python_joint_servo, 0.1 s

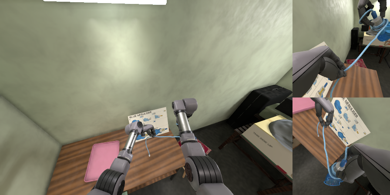R joints 65 -8 35 -7 -97 -29, 649 -218 417, -46 -40 -80, 68 42 -60, 27, tips 13 29 124, 23 71 125, 5 72 126, -12 43 56, -28 40 51. L joints 46 -11 41 40 -59 -26, 665 -10 284, -16 -51 -84, -87 48 -12, 0, tips 15 -36 126, 21 -53 126, 5 -50 127, -11 -47 122, -28 -49 109. Torso joints 704. Base. Head 6 40. Camera 245 9 1028, 76 8 -64, 10 -99 0
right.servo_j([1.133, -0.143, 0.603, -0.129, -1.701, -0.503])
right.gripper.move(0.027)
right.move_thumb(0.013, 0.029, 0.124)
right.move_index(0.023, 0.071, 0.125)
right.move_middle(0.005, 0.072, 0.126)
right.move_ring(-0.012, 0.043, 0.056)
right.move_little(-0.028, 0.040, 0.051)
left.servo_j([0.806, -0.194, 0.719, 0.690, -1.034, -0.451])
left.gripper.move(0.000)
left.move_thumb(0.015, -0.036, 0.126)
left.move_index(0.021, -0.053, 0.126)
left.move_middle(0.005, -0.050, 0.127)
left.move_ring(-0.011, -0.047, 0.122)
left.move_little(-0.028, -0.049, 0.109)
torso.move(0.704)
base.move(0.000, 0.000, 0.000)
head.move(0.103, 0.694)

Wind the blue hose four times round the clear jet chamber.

right.servo_j([1.076, -0.140, 0.585, -0.050, -1.734, -0.395])
right.gripper.move(0.013)
right.move_thumb(0.021, 0.073, 0.101)
right.move_index(0.021, 0.048, 0.117)
right.move_middle(0.005, 0.046, 0.115)
left.servo_j([0.746, -0.175, 0.720, 0.699, -0.958, -0.489])
left.move_thumb(0.016, -0.049, 0.122)
left.move_index(0.020, -0.044, 0.123)
left.move_middle(0.005, -0.045, 0.125)
left.move_ring(-0.010, -0.047, 0.122)
left.move_little(-0.029, -0.049, 0.109)
head.move(0.101, 0.694)
